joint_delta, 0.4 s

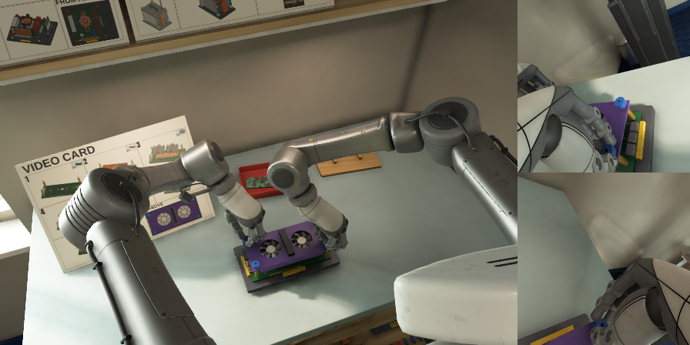R joints 88 30 -99 75 -68 100 20, 530 -87 905, 0 0 -100, -78 -63 0, 8, tips 17 39 134, 26 60 134, 6 65 135, -11 45 64. L joints 92 38 -122 68 -21 69 53, 606 99 904, 0 -1 -100, 78 63 0, 7, tips 17 -39 133, 26 -64 135, 6 -62 135, -11 -45 60. Torso joints 731. Base. Camera 33 223 1734, 67 -19 -72, -31 -95 -3

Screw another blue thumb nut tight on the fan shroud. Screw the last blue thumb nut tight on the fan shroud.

R493506505493518497528502t500499500i501502500m500499499r500499502 L511479482480503534468502t500501500i500500500m500497500r500500500 B500500500
